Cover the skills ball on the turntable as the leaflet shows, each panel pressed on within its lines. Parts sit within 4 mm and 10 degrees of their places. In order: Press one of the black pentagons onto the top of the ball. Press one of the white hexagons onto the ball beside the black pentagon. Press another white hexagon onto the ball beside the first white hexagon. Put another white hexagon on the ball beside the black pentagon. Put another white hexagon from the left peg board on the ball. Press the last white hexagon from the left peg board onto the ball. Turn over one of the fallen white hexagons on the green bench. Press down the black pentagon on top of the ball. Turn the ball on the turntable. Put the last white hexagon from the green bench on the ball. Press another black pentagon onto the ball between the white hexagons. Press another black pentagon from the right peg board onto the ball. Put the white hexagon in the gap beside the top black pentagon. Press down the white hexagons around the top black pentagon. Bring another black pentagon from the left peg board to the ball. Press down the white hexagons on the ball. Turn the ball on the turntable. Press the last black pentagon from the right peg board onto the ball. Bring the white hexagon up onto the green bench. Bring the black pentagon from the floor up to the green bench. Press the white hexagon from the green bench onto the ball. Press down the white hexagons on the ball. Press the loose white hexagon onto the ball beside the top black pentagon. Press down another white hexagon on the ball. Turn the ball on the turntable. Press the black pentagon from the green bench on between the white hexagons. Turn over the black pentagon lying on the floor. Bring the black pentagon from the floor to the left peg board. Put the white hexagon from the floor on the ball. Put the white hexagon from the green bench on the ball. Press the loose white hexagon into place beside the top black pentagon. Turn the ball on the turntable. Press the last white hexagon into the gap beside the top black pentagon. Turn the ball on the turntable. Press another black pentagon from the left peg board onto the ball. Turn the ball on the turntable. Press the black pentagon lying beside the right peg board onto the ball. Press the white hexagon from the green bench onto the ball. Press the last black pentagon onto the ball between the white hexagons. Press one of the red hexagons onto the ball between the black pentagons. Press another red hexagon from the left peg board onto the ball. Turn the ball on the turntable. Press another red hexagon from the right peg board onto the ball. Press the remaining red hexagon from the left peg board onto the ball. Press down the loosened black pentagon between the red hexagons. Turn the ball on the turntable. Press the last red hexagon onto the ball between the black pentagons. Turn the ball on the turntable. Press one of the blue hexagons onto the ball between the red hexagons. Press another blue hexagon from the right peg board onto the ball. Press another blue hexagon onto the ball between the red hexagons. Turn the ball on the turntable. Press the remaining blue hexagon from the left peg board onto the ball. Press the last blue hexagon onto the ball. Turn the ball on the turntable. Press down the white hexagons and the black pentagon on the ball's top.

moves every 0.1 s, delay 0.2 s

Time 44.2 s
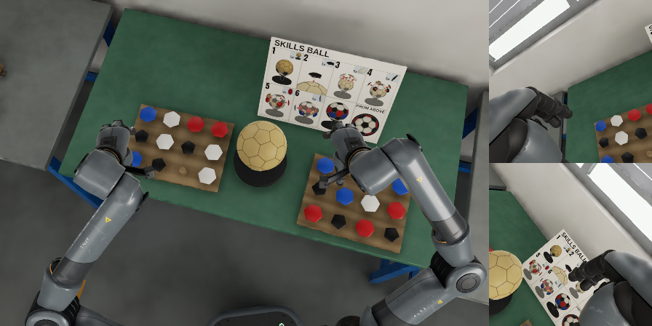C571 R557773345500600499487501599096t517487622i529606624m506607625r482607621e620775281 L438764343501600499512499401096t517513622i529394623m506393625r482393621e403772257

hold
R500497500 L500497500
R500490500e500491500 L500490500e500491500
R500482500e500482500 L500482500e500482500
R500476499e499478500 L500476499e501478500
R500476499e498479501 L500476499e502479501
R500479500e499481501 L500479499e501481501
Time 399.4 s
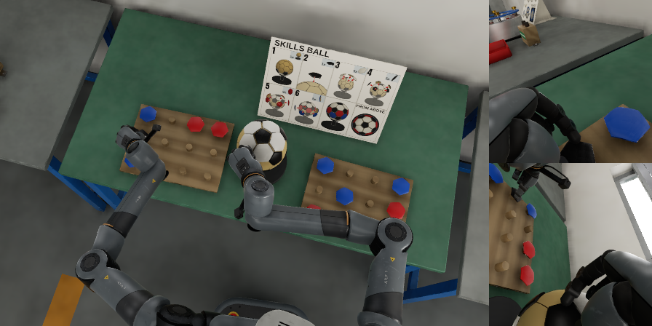C571 R505837365528585544433484572013t516527623i525567624m506545563r486543556e595809303 L416880403520591537590498456012t516474623i525434625m506456571r487460563e409824285

hold
Rt503514496i499486496m500500501r500500501 Lt501494499i500506499m500500497r500499497
R501501501t502508498i499492498m500499505r500498504
R501501502t501500500i500499500m500501508r500497507
Rt501497500i500503500m500499510r500499506 Lt501493498m500500497r500499499
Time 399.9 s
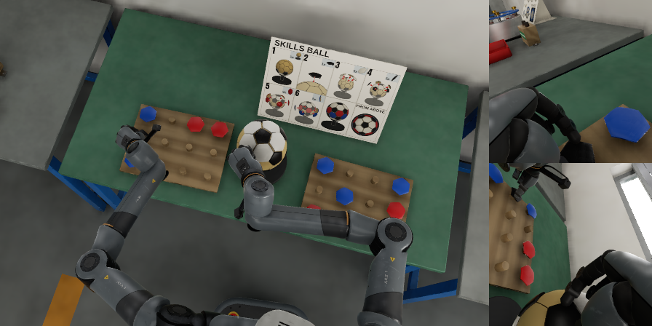C571 R505837365528585544433484572012t516527623i525567625m506545563r486543557e595809303 L416880403520591537590498456012t516474623i525434625m506456567r487459559e409824285

R502502503t501497501r500500506 Lt501495498i500505498m500499498
Rt501497501m500499504r500500504 Lt501496499i500504499
R502502503t501497501i500503501m500500502 Lm500500501r500500501
Ri500503501 Lt501494499i500506498
Ri500503501 Lt501492498i499508497r500499500
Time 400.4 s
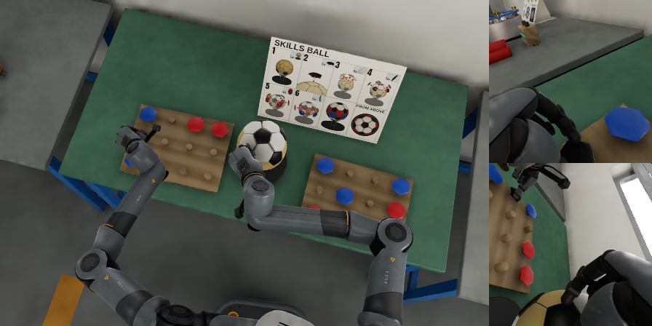C571 R505837366528585545433484572015t517524624i525568624m506543574r487541566e595809303 L416880402520591537590498456012t517474623i525435625m506455564r487458558e409824285

Ri500503501 Lm500500499r500499499
Ri500504501 Lt501491498
Ri500503501 Lt501488497i499511497r500500499
R503503503t499500500 Lt502487497i499512496m500499499
hold
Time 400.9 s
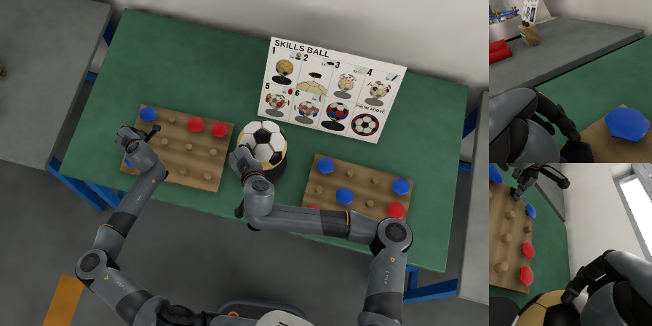C571 R505837366527585545432484572017t518523624i525569625m506544575r487540566e595809303 L416880402520591537590498456012t516474623i525435624m506456564r486457557e409824285

hold
R502503502t499501499 L501501501
R501502500i500502500
R500501499 Lt502488497i499511497
R499500498i500501500
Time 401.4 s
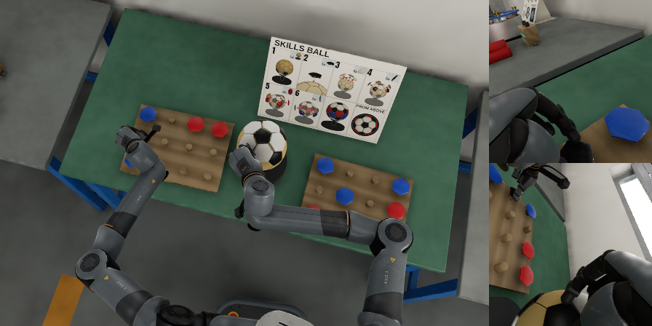C571 R505837366527585545433484572016t517524624i526569625m506544575r487540566e596809303 L416880402520591537590498456012t516473623i525435624m506455563r486457557e409824285

R498499498t500502500i500496499
Rt501507499i499490498m500500498r500500498 Lt502490498i499510497
Rt501512497i499485496m500500497r500500497
Rt501512497i499487496 Lt503490498i499509497
Rt499495501i500505501m500500502r500500502 Li499510497
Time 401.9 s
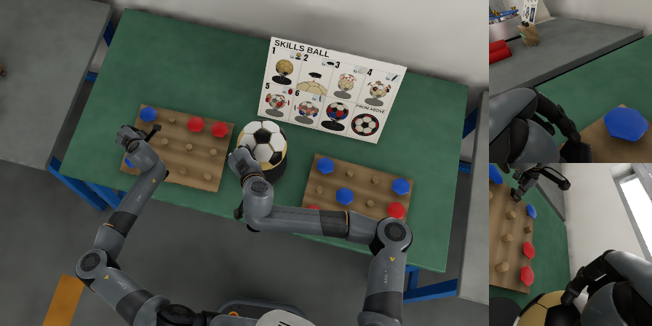C571 R505837365528585544433484572011t517528623i525566624m506544574r487540566e595809303 L417880403520591537590498456012t515473623i525435625m506455563r486457557e409824285

Ri501511503
Rt499489503i501511503m500500502
R500500500i500503501
Rt500499500
hold
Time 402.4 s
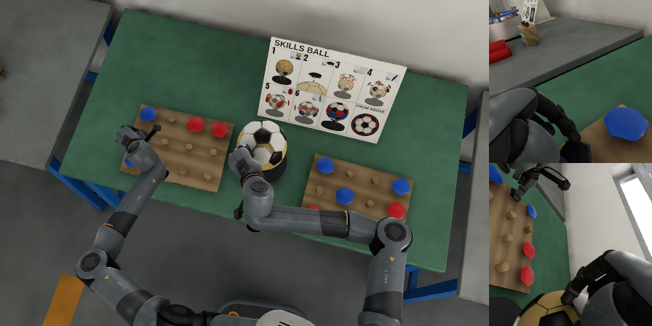C571 R505837365528585544433484572015t517525624i525568625m506544575r487540567e595809303 L417880403520591537590498456012t515473623i525435625m506455563r486457557e409824285

hold
hold
hold
R500500500501499501500
R500500500502498501500
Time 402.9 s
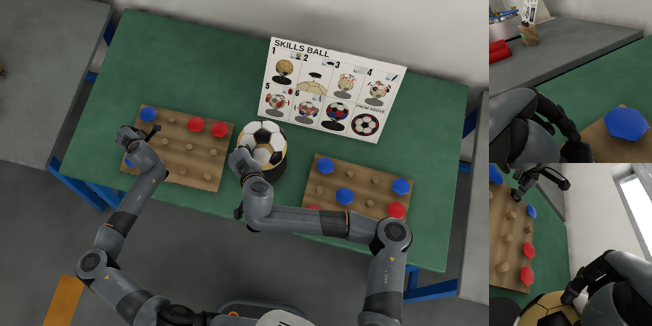C571 R505837365528585544433484572015t517524623i525568625m506544575r487540567e595809303 L417880403520591537590498456012t516473623i525435625m506455563r486457557e409824285

R501500500502498501500
R501500500502499502500
hold
hold
hold
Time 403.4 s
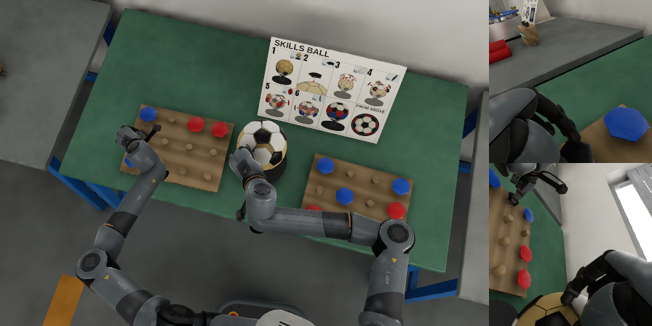C571 R505837365525584548431480570015t517524623i525568625m506544575r487540567e597810302 L417880403520591537590498456012t516473623i525435625m506455563r486457557e409824285

hold
hold
hold
hold
hold
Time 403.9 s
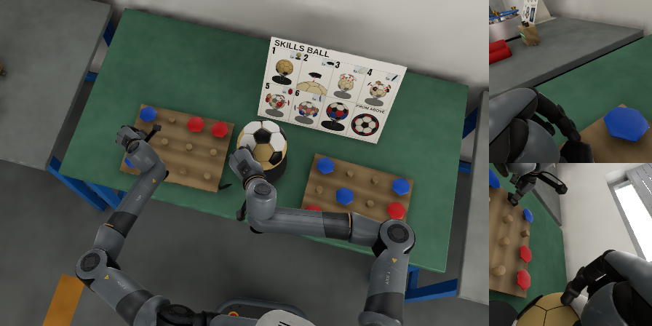C571 R505837365524584548432480570015t517524623i525568625m506544575r487540567e597810302 L417880403520591537590498456012t516473623i525435625m506455563r486457557e409824285

hold
hold
hold
hold
hold
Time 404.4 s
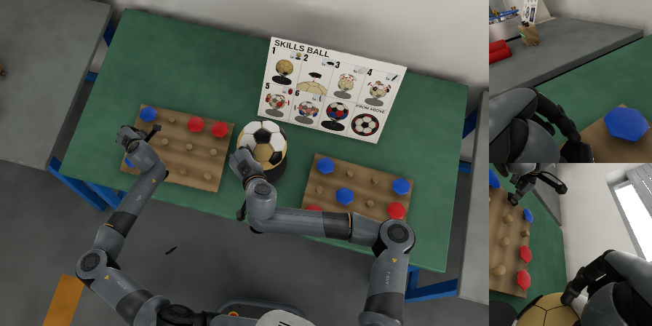C571 R505837365524584548432480570015t517524623i525568625m506544575r487540567e597810302 L417880403520591537590498456012t516473623i525435625m506455563r486457557e409824285

hold
hold
hold
hold
hold
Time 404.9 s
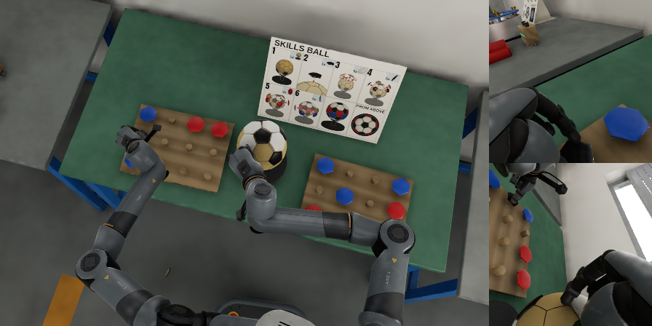C571 R505837365524584548432480570015t517524623i525568625m506544575r487540567e597810302 L417880403520591537590498456012t516473623i525435625m506455563r486457557e409824285

hold
hold
hold
hold
hold
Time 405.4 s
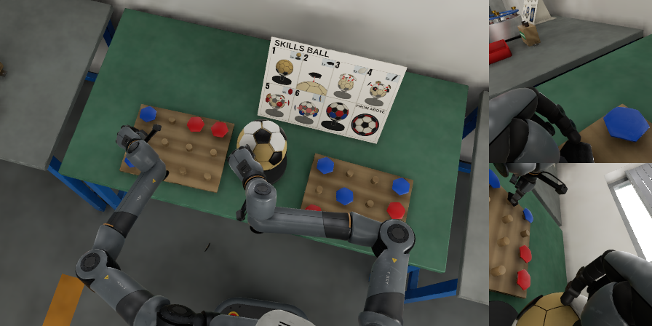C571 R505837365524584548432480570015t517524623i525568625m506544575r487540567e597810302 L417880403520591537590498456012t516473623i525435625m506455563r486457557e409824285

hold
hold
hold
hold
hold
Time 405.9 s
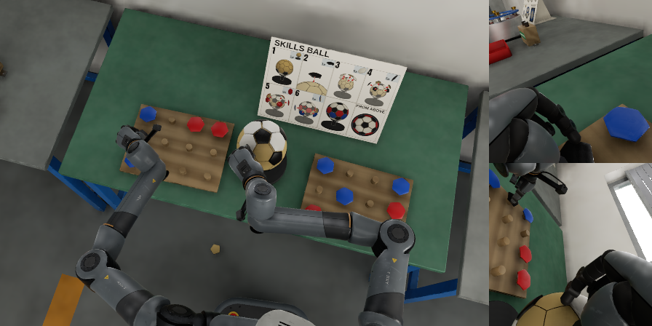C571 R505837365524584548432480570015t517524623i525568625m506544575r487540567e597810302 L417880403520591537590498456012t516473623i525435625m506455563r486457557e409824285

hold
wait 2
Lt502491498i499508498
L500500500t502496499i500503499m500501504r500501503
Lt501502500i500497500m500501508r500502508
Lt501505500i500495500m500501511r500501507
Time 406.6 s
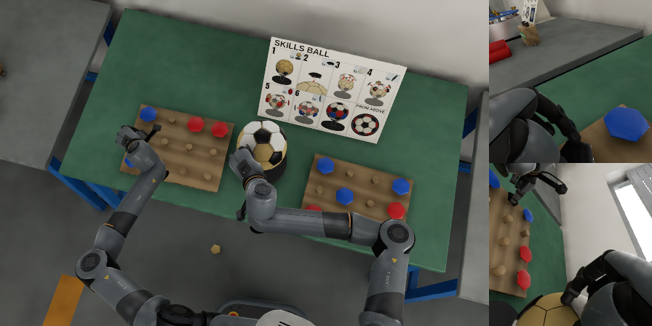C571 R505837365524584548432480570015t517524623i525568625m506544575r487540567e597810302 L417880403520591537590498456012t516473623i525435625m506455563r486457557e409824285

Li501494500r500500506
Lt500505501r500500504
Lt500502500i500499500
Lr500501501
Lt500499500
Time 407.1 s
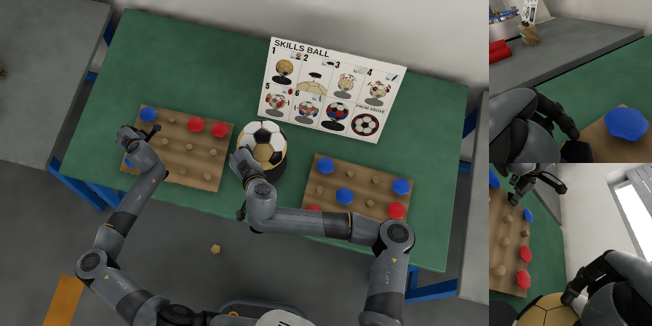C571 R505837365524584548432480570015t517524623i525568625m506544575r487540567e597810302 L417880403520591537590498456019t517478623i526429625m506456575r487459566e409824285

hold
hold
hold
hold
hold
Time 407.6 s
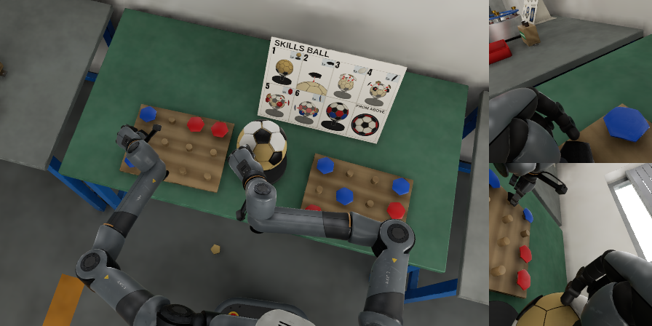C571 R505837365524584548432480570015t517524623i525568625m506544575r487540567e597810302 L417880403520591537590498456019t517478624i526429625m506456575r487460567e409824285

R499499498e500496501 L500498500
R497497495 L500496500t500504500i500497500
R496495492 L500493500t500509500i501491500
R498493489499500501500 L501491499t500514500i501486500
R506488487496501504500 L503486499
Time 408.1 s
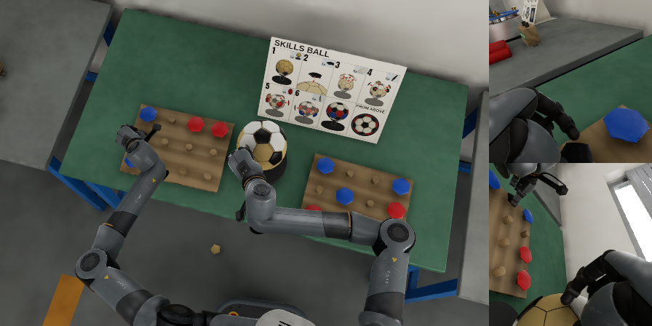C571 R504836364524584548432480570015t517524623i525568625m506544575r487540567e597809303 L417879403520591537590498456019t517478624i526429625m506456575r487460567e409823285

R517485487492502508500t500498500i500503500 L506481500
R533486491488502510500t500492500i501508500 L509474500500501500500t500503500
R547487497487502511500t500487500i501513500 L512470500
R558490502487503512500t500485500i501514500e548497471 L516468501500501500500
R563492506487503512500 L520466501500502500500
